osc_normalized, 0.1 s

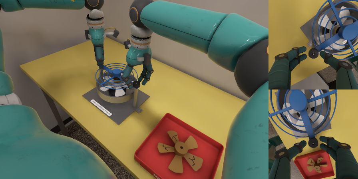R 444 144 142, 0 0 -100, 97 -23 0, 35, tips 0 -27 146, 12 25 147, -12 26 147. L 441 344 141, 1 0 -100, -60 -80 0, 36, tips 0 27 145, 12 -26 146, -12 -25 146. Base. Camera 111 -101 488, 58 44 -68, 65 -76 7

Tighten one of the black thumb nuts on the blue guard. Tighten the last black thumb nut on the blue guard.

[0.000, 0.000, 0.000, -0.005, 0.004, 0.315, 0.44, 0.000, 0.000, 0.000, 0.000, 0.000, 0.000, 0.000, 0.000, 0.000, 0.000, 0.000, 0.000, 0.000, -0.002, 0.315, 0.43, 0.000, 0.000, 0.000, 0.000, 0.000, 0.000, 0.000, 0.000, 0.000, 0.000, 0.000, 0.000]
